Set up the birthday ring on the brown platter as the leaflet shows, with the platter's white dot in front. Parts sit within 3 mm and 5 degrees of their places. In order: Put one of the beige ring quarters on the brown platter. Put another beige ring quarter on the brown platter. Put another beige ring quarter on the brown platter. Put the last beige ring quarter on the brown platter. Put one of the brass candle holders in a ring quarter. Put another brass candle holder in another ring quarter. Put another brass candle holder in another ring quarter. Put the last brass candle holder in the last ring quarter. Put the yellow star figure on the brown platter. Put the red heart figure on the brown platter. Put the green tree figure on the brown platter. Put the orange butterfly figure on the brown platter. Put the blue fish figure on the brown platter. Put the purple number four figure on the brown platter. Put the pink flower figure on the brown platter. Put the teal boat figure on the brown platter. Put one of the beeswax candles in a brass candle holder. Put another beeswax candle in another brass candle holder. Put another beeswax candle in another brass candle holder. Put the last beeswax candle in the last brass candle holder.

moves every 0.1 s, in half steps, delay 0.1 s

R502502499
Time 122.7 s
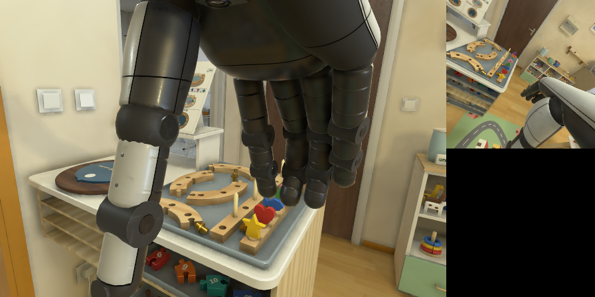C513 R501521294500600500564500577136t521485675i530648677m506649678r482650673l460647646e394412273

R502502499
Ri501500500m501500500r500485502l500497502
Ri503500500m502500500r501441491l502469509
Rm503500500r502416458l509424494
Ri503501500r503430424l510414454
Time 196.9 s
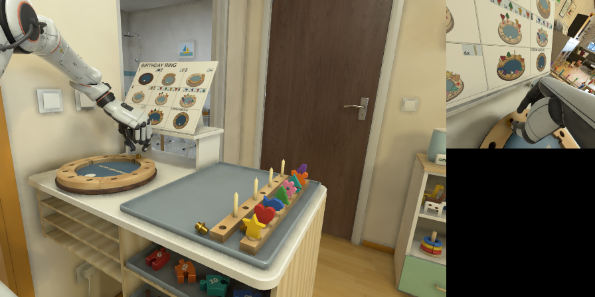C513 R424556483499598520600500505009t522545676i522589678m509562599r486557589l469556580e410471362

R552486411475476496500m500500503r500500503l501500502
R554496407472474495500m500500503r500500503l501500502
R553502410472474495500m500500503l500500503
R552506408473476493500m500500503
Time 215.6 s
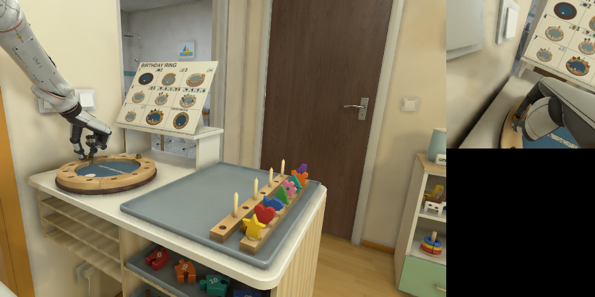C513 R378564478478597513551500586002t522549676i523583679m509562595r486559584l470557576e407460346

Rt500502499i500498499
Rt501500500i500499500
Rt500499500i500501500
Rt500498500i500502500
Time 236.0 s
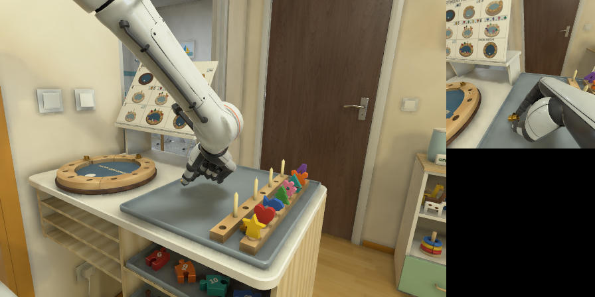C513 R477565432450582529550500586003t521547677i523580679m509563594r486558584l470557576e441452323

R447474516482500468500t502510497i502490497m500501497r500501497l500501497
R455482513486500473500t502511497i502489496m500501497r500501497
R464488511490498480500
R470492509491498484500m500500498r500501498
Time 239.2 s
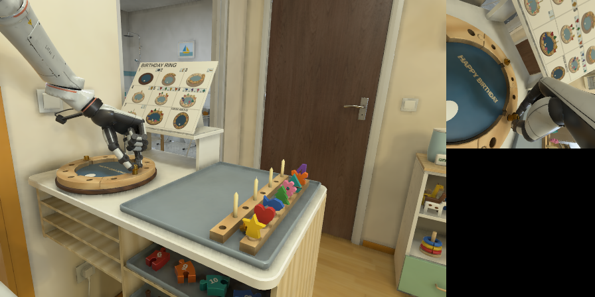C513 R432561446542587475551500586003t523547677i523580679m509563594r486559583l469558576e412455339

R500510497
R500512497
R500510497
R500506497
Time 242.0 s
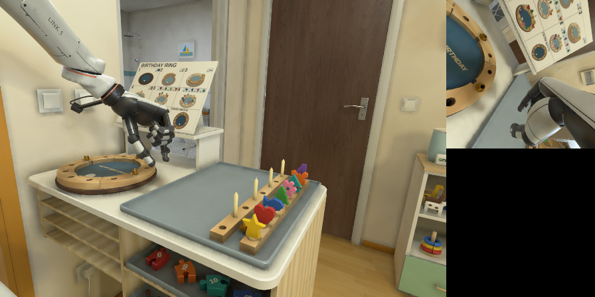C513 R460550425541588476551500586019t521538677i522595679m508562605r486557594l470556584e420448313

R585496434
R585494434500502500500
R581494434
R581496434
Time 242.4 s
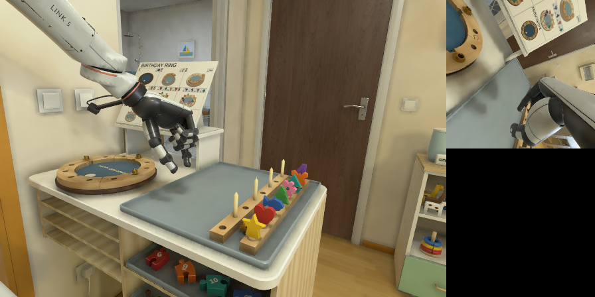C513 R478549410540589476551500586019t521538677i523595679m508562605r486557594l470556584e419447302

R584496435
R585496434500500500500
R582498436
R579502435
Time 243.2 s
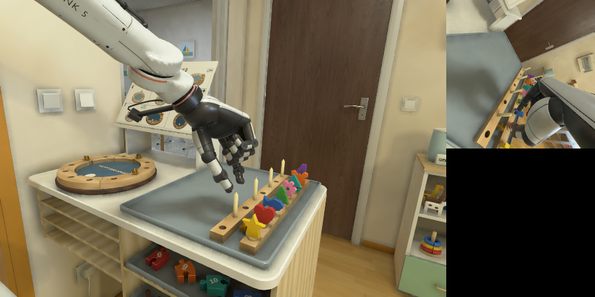C513 R510550385539589477551500586019t521538677i523594679m508562605r486557594l470556584e414447295

R523538481m499500500
R507526493i501500500
Rm498500500
R502500499
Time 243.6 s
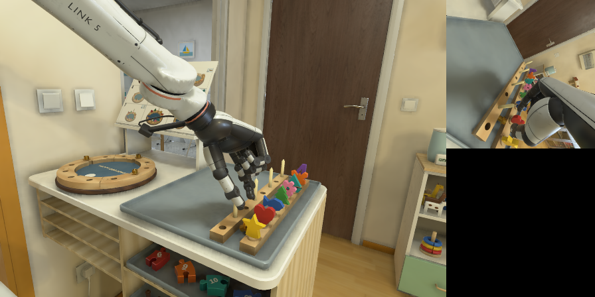C513 R514557381538589477552500586018t521538677i524593678m507562606r486557594l470556584e417447299

Ri501501500
Ri501501500
Ri501501500m499500500
hold
R503500498i501501500m499500500
Rm499500500
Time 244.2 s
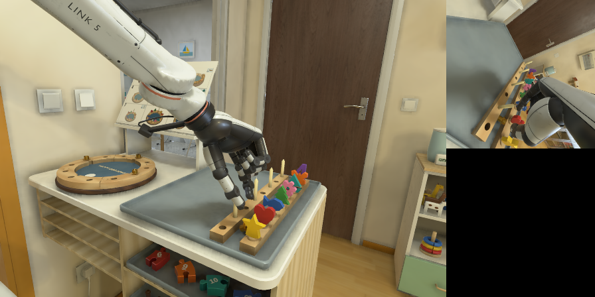C513 R515556382539589477552500586018t521539677i527594678m504562606r486557594l470556584e417447299

hold
Rm499500500
hold
R503496498m499500500
R503480498
R502468499i501500500m499500500
R500466497m498500500
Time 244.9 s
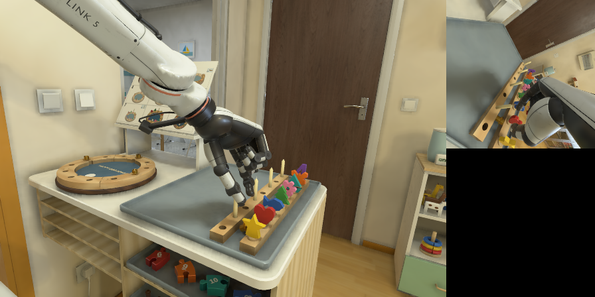C513 R515553382539589477552500586018t521539677i528594678m504562606r486557594l470556584e416447298

R502476496
R502488496
hold
Rm499500500
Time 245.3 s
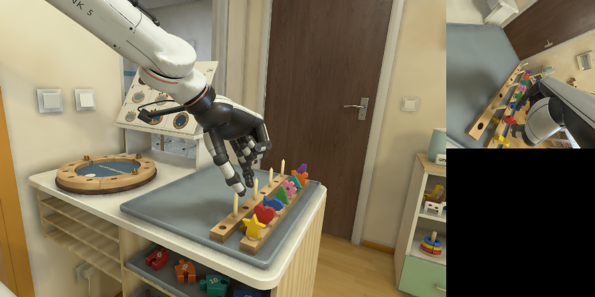C513 R514549382539589477552500586018t521539677i530594679m502562606r486557594l470556584e414447296

Ri500500501
Rm498500500
R503500498i500501500
Rt500492502i502509502m498500508
Rt500474503i505524503m502512536
Rt501462502i508543501m499539561
Rt501460498i507542497m497575561
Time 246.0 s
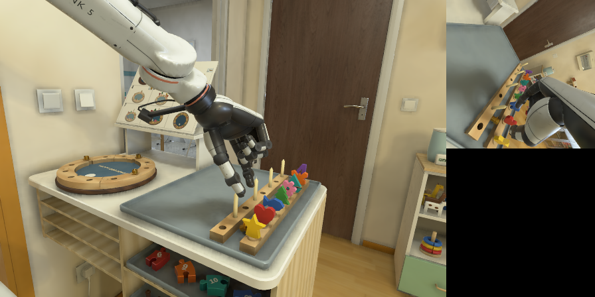C513 R515549382539589477552500586046t521522680i534612682m509566630r486557594l470556584e414447296

Rt500470495i503527495m497572534
Ri500511497
Ri498504499m505520500
Ri498505498m504507499
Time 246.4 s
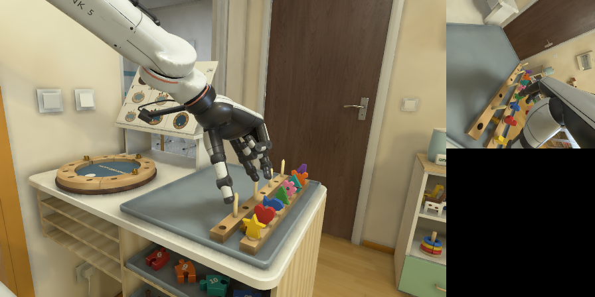C513 R515549382539589476552500586135t522487676i538644679m502642679r486557594l470556584e414447296

Rt500499500i498502499
Ri498501500m502501500
Ri496501500m500482500
Ri492500500m499446486
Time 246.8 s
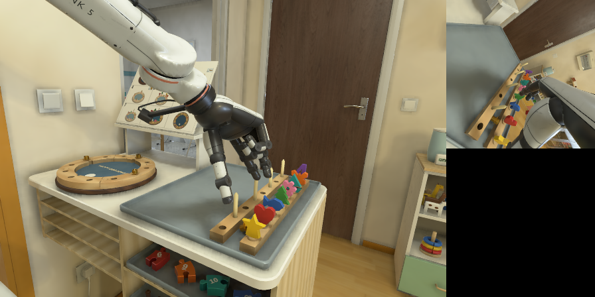C513 R515549382539589477552500586136t521484675i535649677m507649678r486557594l470556584e414447296

Ri490499500m500422453
Ri491499499m502437432
Ri494500499m502470445
Rm501493474
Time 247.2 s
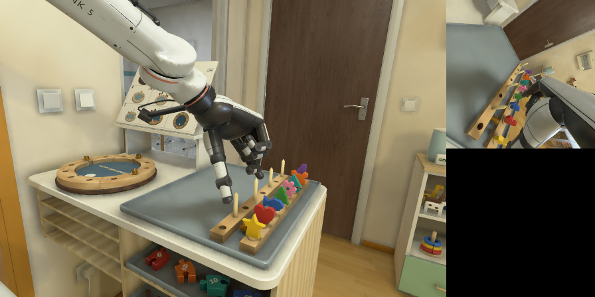C513 R515549382539589477552500586103t521484675i525648677m507569632r486557594l470556584e414447296

Ri498501500m501499493
hold
hold
Rt500504501i500488502
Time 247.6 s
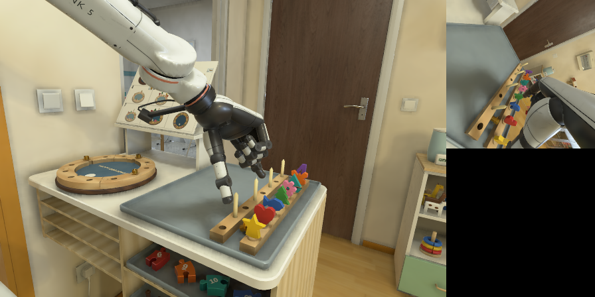C513 R515549382539589477552500586100t521484675i521649676m509562606r486557594l470556584e414447296

Rt500510501i500488502
Rt500512501i500489501
Rt500513500i500491500
Rt500512500i500488500
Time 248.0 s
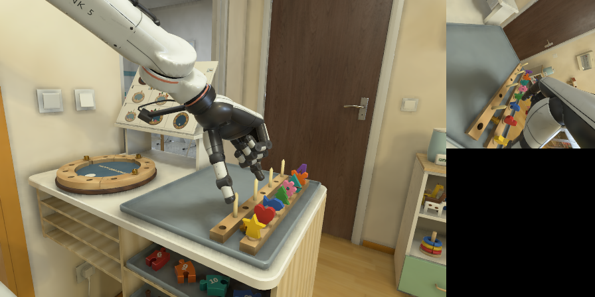C513 R515549382539589477552500586084t522494677i521637678m509562606r486557594l470556584e414447296

Rt500513500i500488500
Rt500513500i500488500
Rt500512500i500488500
Rt500511500i500488500
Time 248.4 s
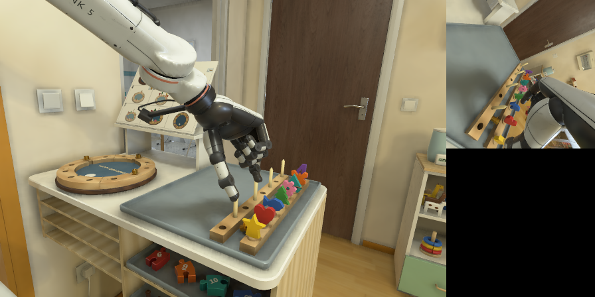C513 R515549382539589477552500586058t522512677i522620678m509562606r486557594l470556584e414447296

Rt500510500i500488500
Rt500510500i500488500
Rt500509500i500488500
Rt500509500i500488500
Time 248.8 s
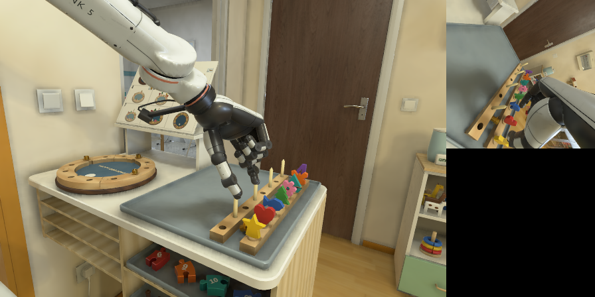C513 R515549382539589477552500586040t522523677i522606678m509562606r486557594l470556584e414447296

Rt500510500i500495500
Rt500510500i500495500
Rt500501499i500496499m500500499
Rt500499500i500498500m499500500
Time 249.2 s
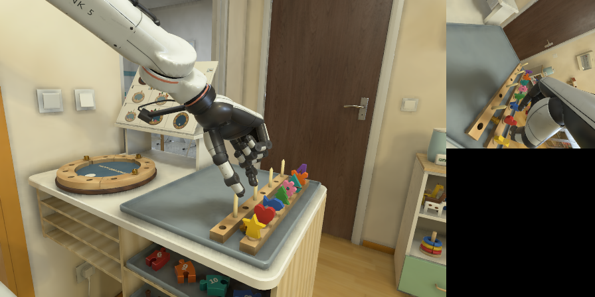C513 R515549382539589477552500586022t522536677i522596678m509562605r486557594l470556584e414447296

Rt500503500i500499500m500500501
Rt500504500i500497500m500500499r500500499
Rt500501500i499499500m501500500r499500500
Rt499500500
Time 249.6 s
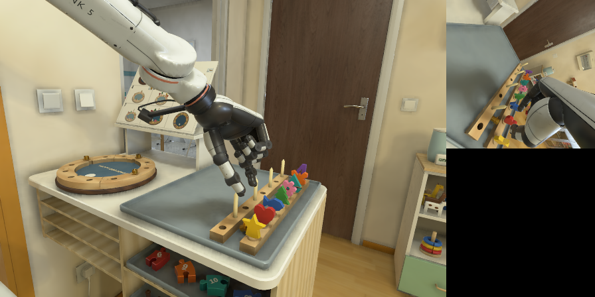C513 R515549382539589477552500586018t522538676i522593678m509562605r486557594l470556584e414447296

Rt500504499i500497499m500500499r500500499l500500499
Rt500502500i500501500m499500501r501500500l500500501
R503502498t500502500i500497499m499500500r500500499l501500500
Rt500504499i500495499m500500497r500501497l501500497
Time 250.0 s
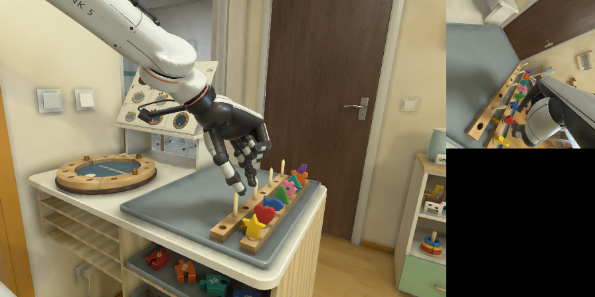C513 R515549382539589477552500586016t521539676i522593678m509561605r486557593l470556584e414447296

Rt500500501i499501500m500500501r500500501l501500500
R500502497t500499501r500500501l500500501
R500504497
Rt500499500
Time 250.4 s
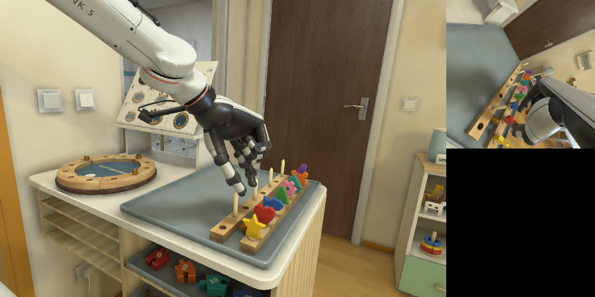C513 R515549382539589477552500586017t521539677i521593678m509561606r486557593l470556584e414447296

R503502498
R503504498
Ri501500500
R502504496m499500500
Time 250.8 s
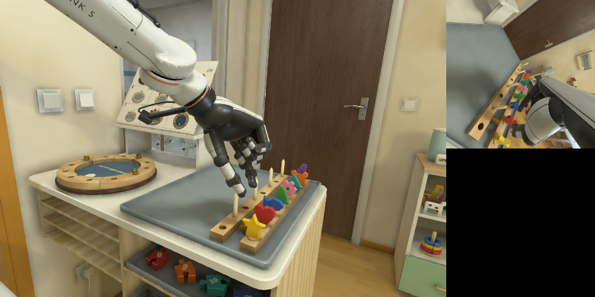C513 R515550382539589476552500586017t521539677i522593678m509561606r486557594l470556584e415447296

R502506496
R503506498
R502506499
R500508497
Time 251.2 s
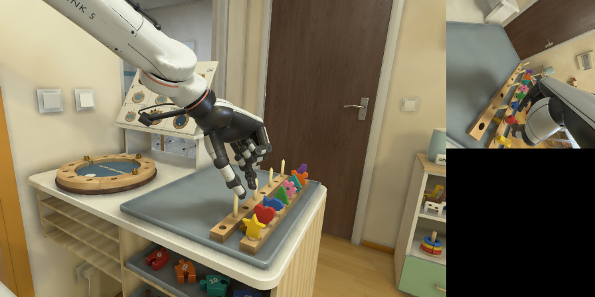C513 R515551382539589477552500586017t521539677i523593678m508561606r486557594l470556584e415447297

R502510496
R502510496
R502510496
R502512499
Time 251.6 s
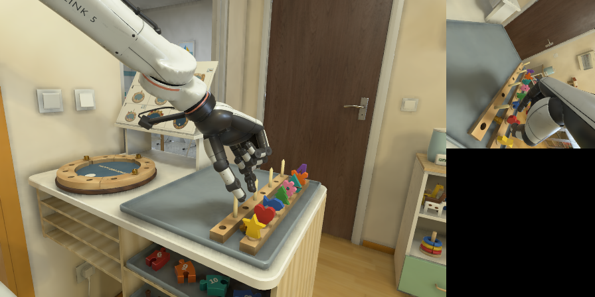C513 R515552381539589476552500586017t521539677i523593678m508561606r486557594l470556584e415447297

R503512498
R502512496
R502512496m499500500
R502512499
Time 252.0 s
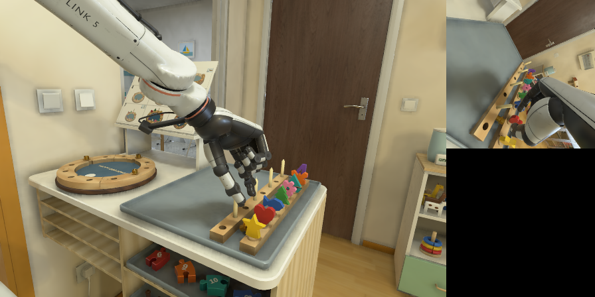C513 R515555381539589476552500586017t521539677i523593678m508561606r486557594l470556584e416447298

R502510499i500501500
R502510496m499500499
R502510496i500501500
R503508498i501501500m499500500
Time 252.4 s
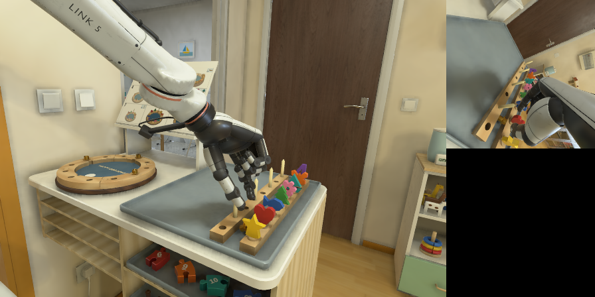C513 R515558381539589477552500586017t521539677i523593678m507562606r486557594l470556584e417447299

Rm499500500
R500502497i501501500
R500502497i501500500
Rm499500500
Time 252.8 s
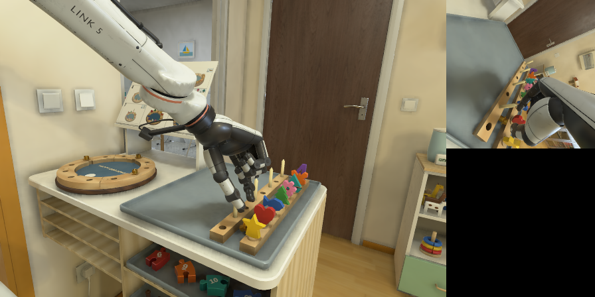C513 R515558381539589477552500586017t521539677i525594678m506562606r486557594l470556584e417447299

hold
hold
R502516496501506502500i501500500
R501530494502512503500
R503540493501510502500m499500500
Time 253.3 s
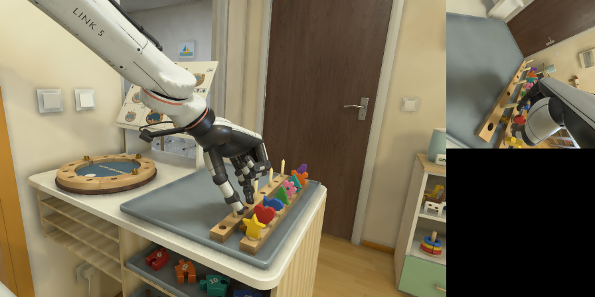C513 R514561381537590476554500584017t521539677i526593678m506562606r486557594l470556584e418447300

R507542493
R508538494
R508530494
R505518496
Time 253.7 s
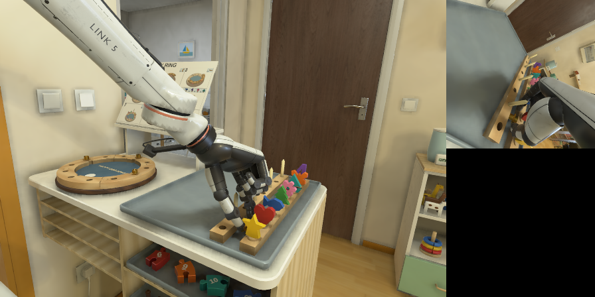C513 R515569380536590475557500582017t521539677i527593678m505562606r486557594l470556584e422447304

hold
hold
Rm499500500
Ri500501500
R503504498
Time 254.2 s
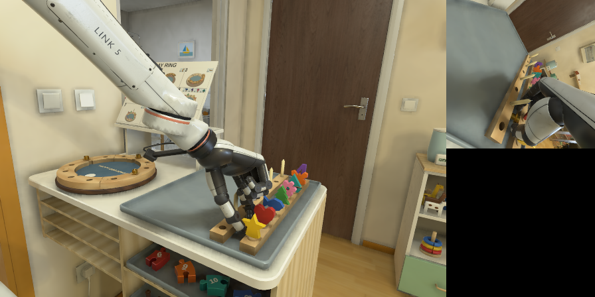C513 R516570380536590475557500582017t521539677i527593678m505562606r486557594l470556584e423447306

R505508496i500501500
R504510495m499500500
R502510496i501500500
R503508498
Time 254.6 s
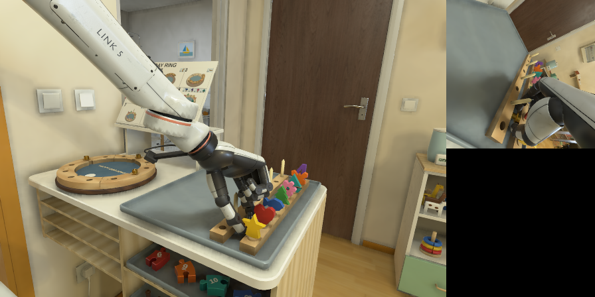C513 R516571380536590475557500582018t521539677i528594678m504562606r486557594l470556584e424447306

hold
Rm499500500
hold
hold
R502502499501504502500t500505500i499501500
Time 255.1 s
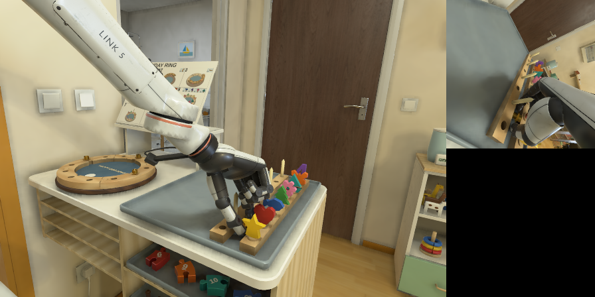C513 R516572379536590475557500582018t521539677i529594678m503562606r486557594l470556584e425447307

R502502499501508502500m499500500
Rt500505500
Rt500504500
Rt500504500m499500500
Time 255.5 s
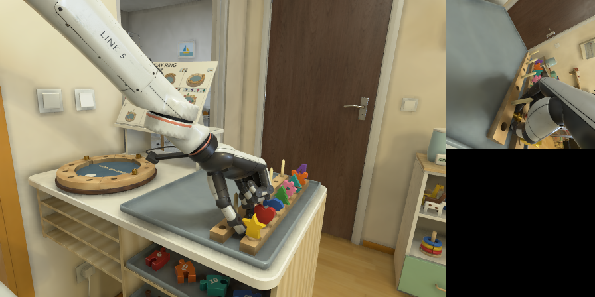C513 R516572379535590474560500580013t521544677i529594678m503562606r486557594l470556585e425447307

Rt500504500i500504500
Rt500504500i500505500m498500500
Rt500504500i500505500
Rt500504500i500505500
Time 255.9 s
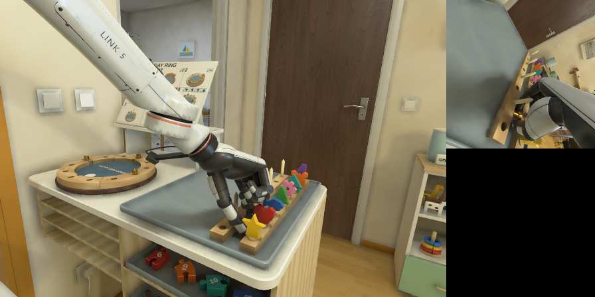C513 R516572379535590474560500580010t522549677i530599678m502561605r486557594l470556585e425447307

Rt500504500i500505500
Rt499504500i499505500
Rt499504500i499505500
Rt500504500i499505500
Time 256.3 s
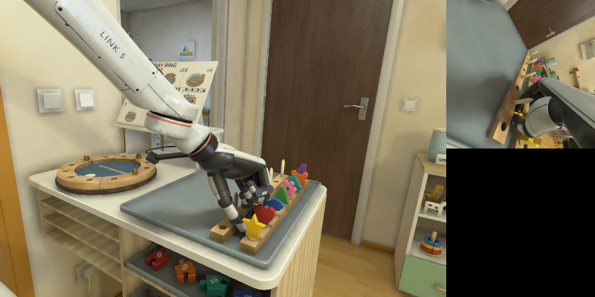C513 R516572379535590474560500580008t521554677i530606678m501561605r486557594l470556585e425447307

Rt500504500i499504500
Rt500504500i499504500m500501500r499500500
Rt500500499i499501500
Rt501503498i500496499m501500498r499500498l500500498
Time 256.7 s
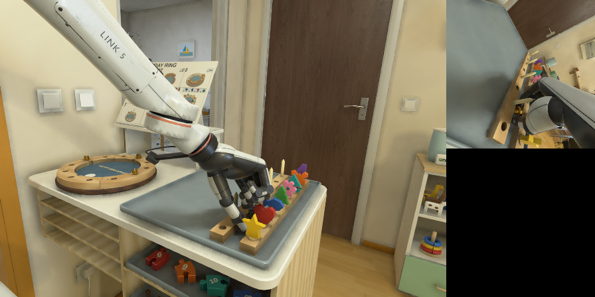C513 R516572379535590474560500580007t521559677i529611678m501562605r485557594l470556585e425447307

Rt500501500i499499500m501500500r500499500l501500500
Rt500491502i501490501m500500501r500500501
Rt500471501i500493501r500500501
R502500499t500473500
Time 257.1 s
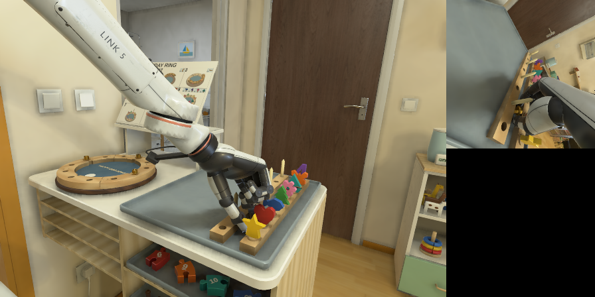C513 R516572380535590474560500580009t521555677i530607679m502561605r485557594l470556584e425447307

Ri498495499
Ri497496499
R499494498i498497500r501500500
R494484502i499498500
